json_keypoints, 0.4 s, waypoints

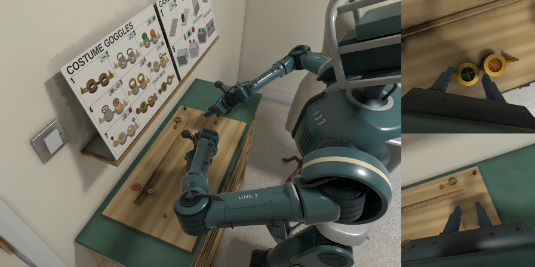R 529 -267 85, 68 -6 -73, -8 -100 0, 34. L 463 27 73, 26 -16 -95, -51 -86 0, 67. Base. Camera 196 625 911, 27 -65 -71, -92 -39 0
{"right": {"points": [447.1, -259.2, 172.8, 531.3, -239.8, 85.4, 526.8, -293.2, 85.5]}, "left": {"points": [432.0, 45.4, 187.7, 440.6, -10.5, 73.3, 485.4, 64.1, 73.2]}, "base": [0.0, 0.0, 0.000]}

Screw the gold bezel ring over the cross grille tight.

{"right": {"points": [447.1, -259.3, 172.7, 531.4, -239.8, 85.3, 526.8, -293.2, 85.5]}, "left": {"points": [461.4, 29.6, 198.4, 441.2, -10.4, 78.8, 485.9, 64.2, 78.0]}, "base": [-0.1, 0.0, 0.000]}
